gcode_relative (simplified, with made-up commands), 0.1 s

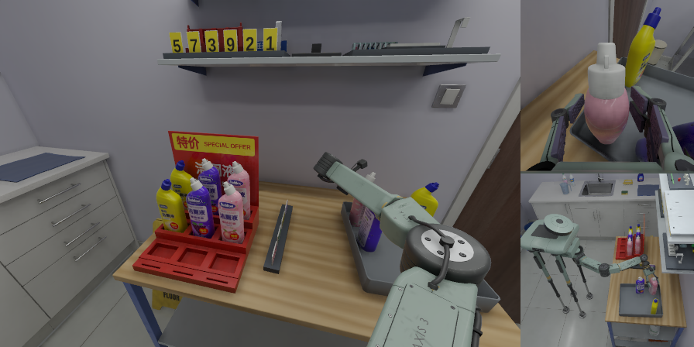R 977 -110 150, 52 -63 -58, -78 -63 0, 74. Base. Camera 241 34 557, 83 33 -46, 37 -93 0

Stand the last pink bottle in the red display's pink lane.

G91 G1 X0.0 Y0.0 Z0.0 A0.0 B0.0 C0.0 S36.1
